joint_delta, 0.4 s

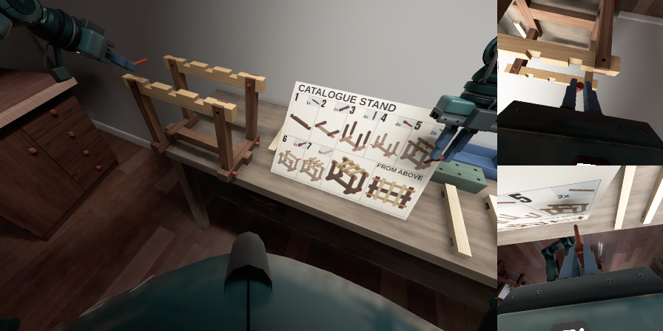R joints 108 66 -111 80 -74 99 33, 436 -438 1022, -24 9 -97, -34 -94 0, 13. L joints 93 54 -80 73 99 -59 165, 657 314 1130, 60 -38 -71, 53 85 0, 14. Torso joints 424. Base. Head 0 48. Camera 108 1 1350, 67 0 -74, 0 -100 0

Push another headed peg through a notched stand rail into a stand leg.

R499500500497501499497487 L501498499499498499502487 B484523539 E499499
